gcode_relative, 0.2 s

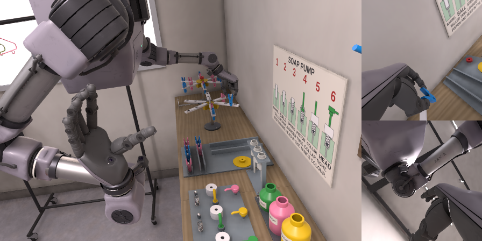R 70 -301 586, 60 -28 75, -75 12 65, 96, tips 15 -12 123, 26 105 124, 5 106 125, -16 106 122, -40 102 103. L 430 572 236, 0 0 -100, -97 24 0, 10, tips 15 -28 124, 22 -61 125, 5 -45 63, -12 -43 56, -28 -40 51. Base. Camera 177 -692 747, -2 90 -44, 99 -5 -14

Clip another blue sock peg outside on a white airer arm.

T2 G91 G1 X20.7 Y29.8 Z8.3 A0.2 B-0.1 C-2.3 S0.0
